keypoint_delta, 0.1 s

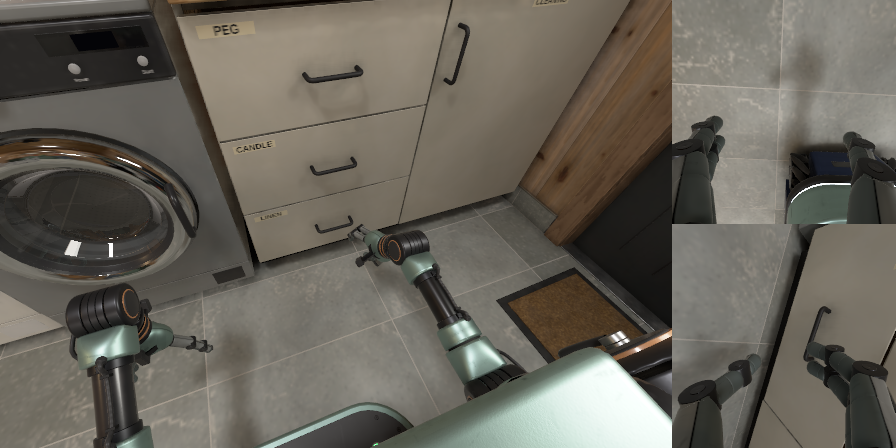R 74 680 524, -36 73 58, -54 -67 51, 50, tips 0 -34 146, 12 33 147, -12 33 147. L -353 654 198, 0 100 0, 94 0 34, 126, tips 0 75 145, 12 -74 147, -12 -74 147. Base. Head -20 48. Camera 949, 0 74 67, 100 0 0

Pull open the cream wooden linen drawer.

R482508510494489516512488515t500500500i500500500m500500500 L500500500 B500500500
